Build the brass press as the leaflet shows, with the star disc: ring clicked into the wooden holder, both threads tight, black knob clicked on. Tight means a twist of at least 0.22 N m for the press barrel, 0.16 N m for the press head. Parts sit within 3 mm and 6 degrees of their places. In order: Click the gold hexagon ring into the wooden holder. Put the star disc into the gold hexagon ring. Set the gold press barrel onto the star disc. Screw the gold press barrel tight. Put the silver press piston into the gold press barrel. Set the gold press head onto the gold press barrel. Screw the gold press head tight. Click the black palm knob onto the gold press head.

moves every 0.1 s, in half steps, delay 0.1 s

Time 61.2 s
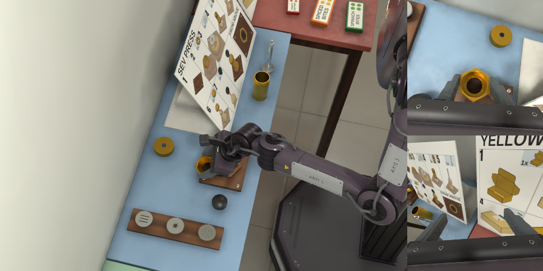C558 R546826604435565460468525591110e643733593 L503866449452586514511490599058e600794389

L516468504498504512500e512494480
L532468508498508520500
L548480514496512526500
L554494516494514530500
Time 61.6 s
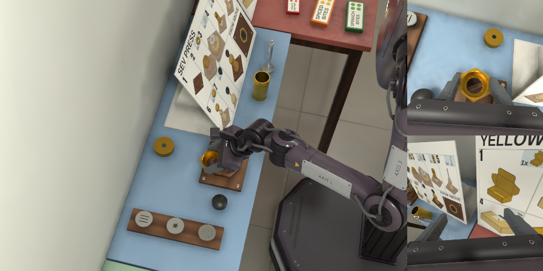C558 R546826604435565460468525591110e643733593 L508860450444581515516493598058e603793384

L548500512494510526500
L532498508496506518500
L516498504498504510500
hold
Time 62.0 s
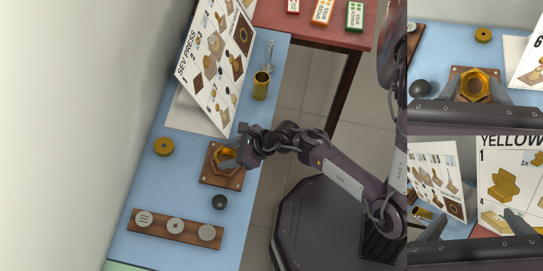C558 R546825604435565460468525591110e643733593 L517860453432571516524500597058e605790378

hold
L500510498
L500522498
L500524500
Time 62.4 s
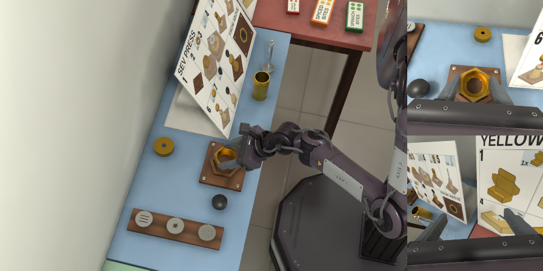C558 R546826604435565460468525591110e643733593 L517862453432571517524500597058e605790379

L500520500
L502518498
L502516498
hold
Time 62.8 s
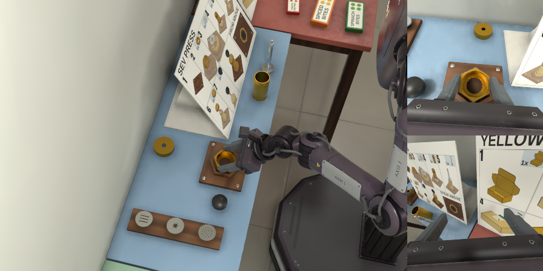C558 R546825604435565460468525591110e643733593 L516866454431570517524500597058e605791381

L502514498
hold
hold
L502512498
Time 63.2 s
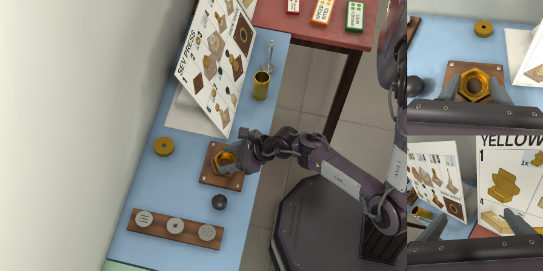C558 R546826603435565460468525591110e643733593 L516867454432571516524500597058e605791381

L502520498
L502528498
L500532498
L500534498
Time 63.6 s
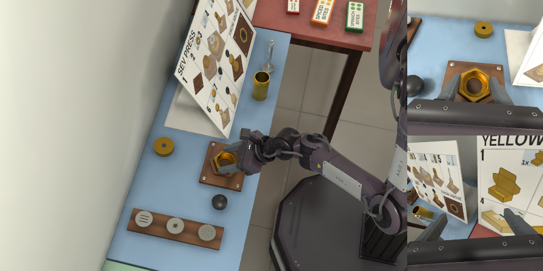C558 R547825603435564460468525591110e643733593 L517867454430569517524500597058e604791382

hold
hold
L502530498
L502520498
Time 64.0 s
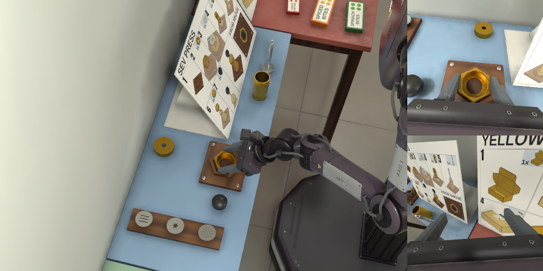C558 R547825603435564460468525591110e643733593 L517867454429569517523500597058e604792382

L502510498e504502504
L502498498e506500500
L502490498
L502486498
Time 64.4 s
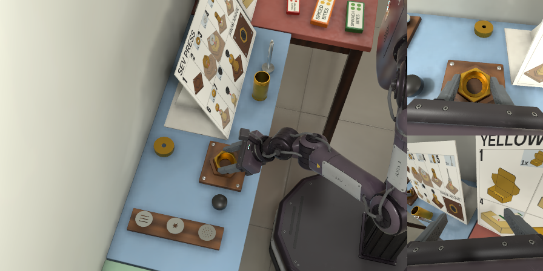C558 R546826604435565460468525591110e643733593 L517868454431571517524500597058e605792382

hold
hold
hold
L500492498
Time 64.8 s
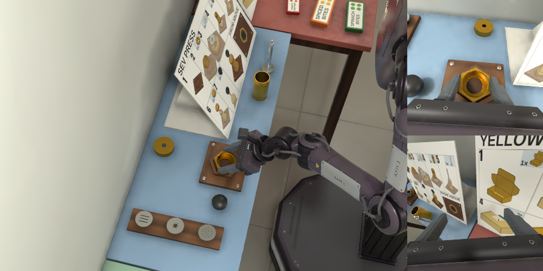C558 R546826604435565460468525591110e643733593 L517868454432572516524500597058e605792381

L500498498502502500516
hold
L500500498
hold
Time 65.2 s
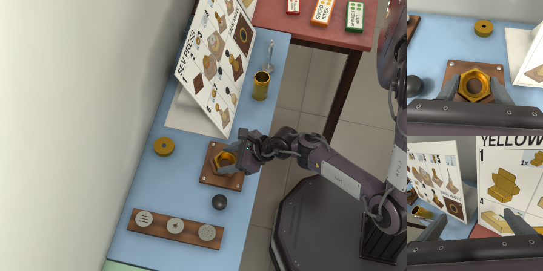C558 R546825604435565460468525591110e643733593 L516867454432571517524500597068e605791382

L506506496500500500500
hold
hold
hold
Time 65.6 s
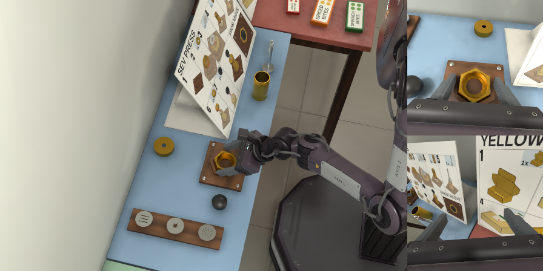C558 R546826604435565460468525591110e643733593 L516868454432571517524500597074e605791382

hold
hold
L504484496
L506468494
L500456484500498500500
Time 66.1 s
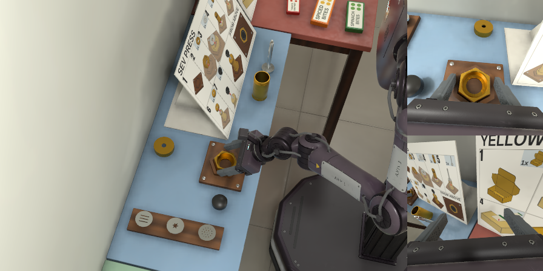C558 R546826604435565460468525591110e643733593 L517866454432571517524500597074e605791381

L492452468500496500497
L472468438500494500500
L452490412500490500500e496482466
L442500400500488498500e494482472
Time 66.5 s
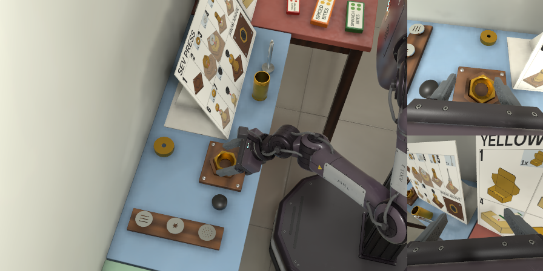C558 R546826604435565460468525591110e643733593 L514858446431571515521500598074e606788374

L442504398500488498495e490482474
L440502398500490500500e486484476
L442502398500490500500
L448502408500490500500
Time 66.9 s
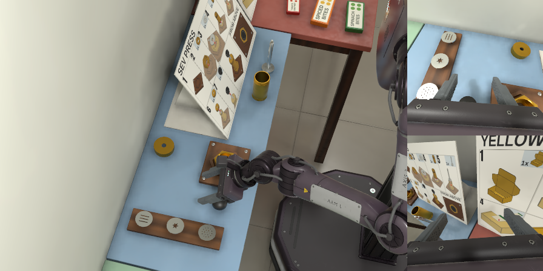C558 R546826603435565460468525591110e643733593 L501858424431572509513500599066e604784368

L454502418500490500500
L466502440
L480500462500496500497
L492500480
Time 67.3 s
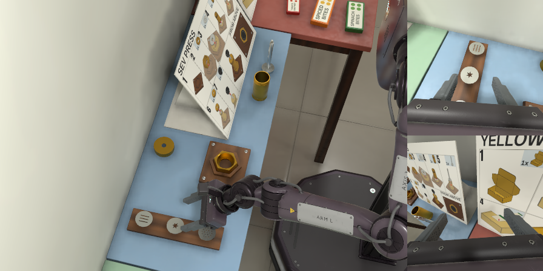C558 R546825603435565460468525591110e643733593 L490859407431572505506500600066e600781364

hold
hold
hold
hold
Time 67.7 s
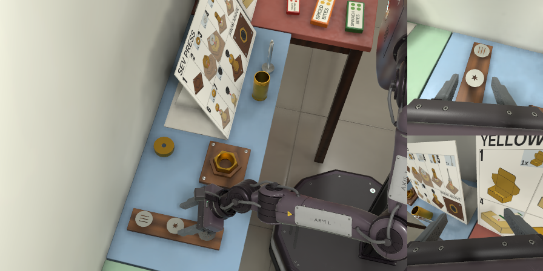C558 R546826604435565460468525591110e643733593 L489859405431572504505500600063e600781364

hold
L496508498
L490518500
L486526500
L484528500
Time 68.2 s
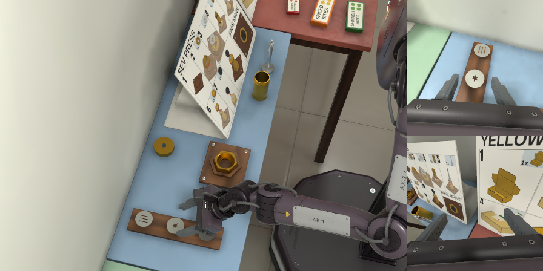C558 R546825604435565460468525591110e643733593 L488861405431572504505500600063e598782366

L484524500
L488522498e488514524
L492518498
L494514498
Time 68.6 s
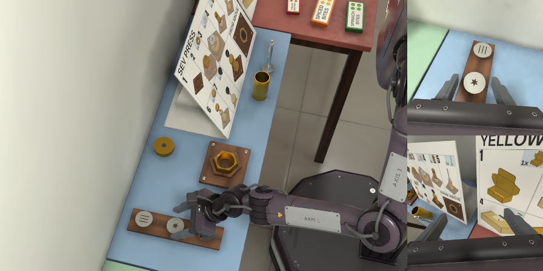C558 R546826604435565460468525591110e643733593 L484867406431572504505500600063e595785370

L496506498
L500502498
hold
hold
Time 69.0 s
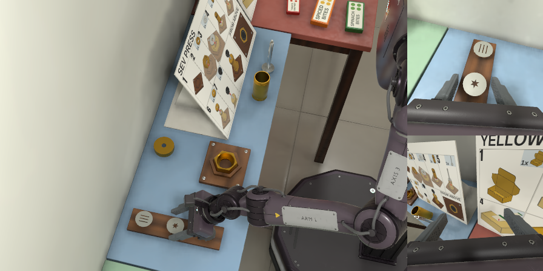C558 R546826604435565460468525591110e643733593 L483869406431572504505500600063e594786372

L502500498500498500497
hold
hold
hold
hold
